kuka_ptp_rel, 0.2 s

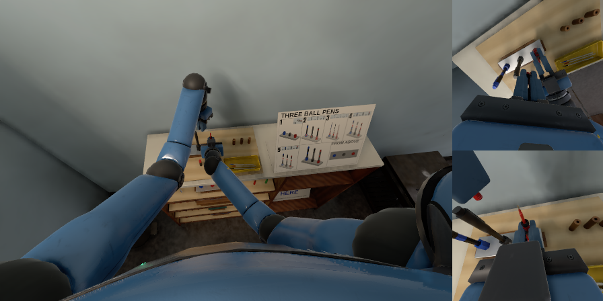R joints -30 11 74 -46 -38 56, 634 -5 85, 87 0 -50, 0 -100 0, 10. L joints -19 42 65 0 -107 159, 633 29 198, 0 0 -100, -64 -77 0, 8. Torso joints 808. Base. Camera 98 -9 859, 52 -7 -85, -13 -99 0

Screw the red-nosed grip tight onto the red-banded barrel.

R: PTP_REL {A1 0.02, A2 0.07, A3 -0.17, A4 -0.07, A5 0.08, A6 0.09}
R: GRIP(0.0)
L: PTP_REL {A1 -2.08, A2 1.60, A3 -3.07, A4 -0.04, A5 1.34, A6 -0.41}
L: GRIP(0.4)
